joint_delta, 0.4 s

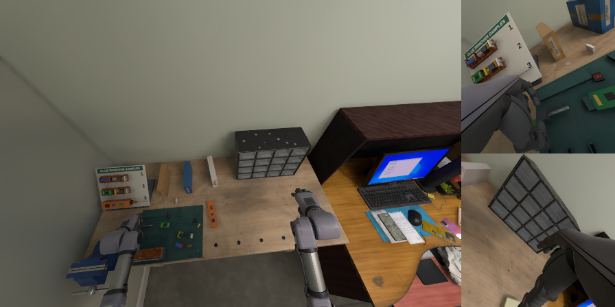R joints -6 6 121 -7 -73 0, 444 -337 1107, 8 -22 -97, 100 -2 9, 96, tips 15 -12 123, 26 105 124, 5 106 125, -16 106 122, -40 102 103. L joints 3 20 73 14 -40 11, 479 454 914, 0 0 -100, -97 -23 0, 15, tips 16 -25 109, 23 -68 110, 5 -44 74, -11 -40 66, -27 -38 59. Torso joints 698. Base. Camera 235 -7 1804, 61 -6 -79, -9 -100 0

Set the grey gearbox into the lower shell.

Rt500500500i500500500r500500500 L518490452499531479500t500500500i500501500m500500500r500500500l500500500 B500500500
